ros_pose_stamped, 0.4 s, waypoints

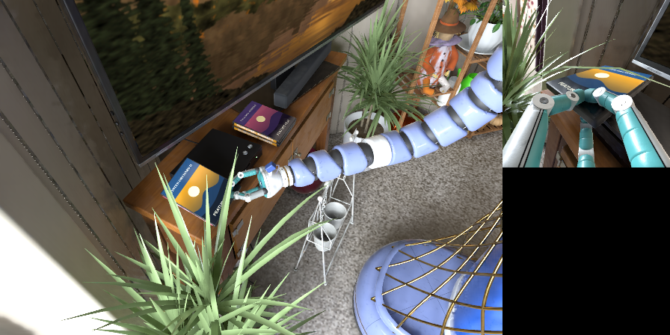R 660 335 74, 66 75 -3, 73 -64 -24, 7, tips 0 -9 144, 6 0 145, -17 10 146. Camera 249 772 811, 41 -54 -73, -84 -54 -7
pose: {position: {x: 0.6602, y: 0.3347, z: 0.0742}, orientation: {x: -0.683, y: -0.216, z: -0.596, w: 0.364}}
gripper: {position: 0.0071}
thumb: {thumb_x: 0.0000, thumb_y: -0.0091, thumb_z: 0.1445}
index: {index_x: 0.0056, index_y: 0.0004, index_z: 0.1448}
middle: {middle_x: -0.0174, middle_y: 0.0100, middle_z: 0.1457}

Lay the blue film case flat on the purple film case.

pose: {position: {x: 0.6585, y: 0.2288, z: 0.0873}, orientation: {x: -0.657, y: -0.139, z: -0.575, w: 0.467}}
gripper: {position: 0.0089}
thumb: {thumb_x: 0.0000, thumb_y: 0.0072, thumb_z: 0.1348}
index: {index_x: -0.0181, index_y: -0.0105, index_z: 0.1262}
middle: {middle_x: 0.0083, middle_y: -0.0042, middle_z: 0.1298}
